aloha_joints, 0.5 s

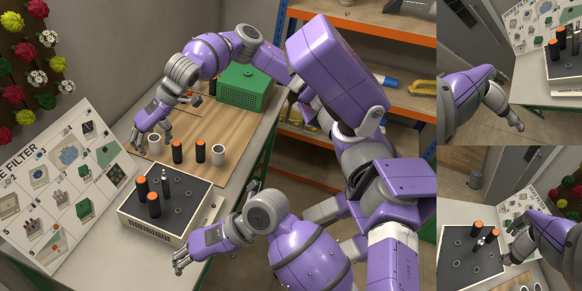R joints 146 31 -98 84 92 -66 34, 617 -61 244, -2 1 -100, 93 38 -1, 56, tips 15 11 124, 24 82 125, 6 82 125, -10 40 65. L joints 125 68 -70 120 74 -86 50, 504 253 202, 0 0 -100, -100 0 0, 96, tips 15 12 123, 21 -106 124, 4 -106 125, -13 -107 122. Torso joints 364. Base. Camera 536 566 882, -11 -69 -72, -99 11 4
[2.179, 1.185, -1.224, 2.092, 1.292, -1.505, 0.880, 1.00, 0.015, 0.012, 0.123, 0.021, -0.106, 0.124, 0.004, -0.106, 0.125, -0.013, -0.107, 0.122, 2.554, 0.532, -1.712, 1.458, 1.612, -1.152, 0.588, 0.59, 0.015, 0.011, 0.124, 0.024, 0.082, 0.125, 0.006, 0.082, 0.125, -0.010, 0.040, 0.065, 0.364, 0.000, 0.000, 0.000]

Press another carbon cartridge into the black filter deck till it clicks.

[2.178, 1.185, -1.225, 2.092, 1.290, -1.504, 0.880, 1.00, 0.015, 0.012, 0.123, 0.021, -0.106, 0.124, 0.004, -0.106, 0.125, -0.013, -0.107, 0.122, 2.549, 0.901, -1.744, 1.643, 1.560, -1.159, 0.513, 0.58, 0.015, 0.011, 0.124, 0.024, 0.083, 0.125, 0.006, 0.082, 0.125, -0.010, 0.040, 0.066, 0.364, 0.000, 0.000, 0.000]
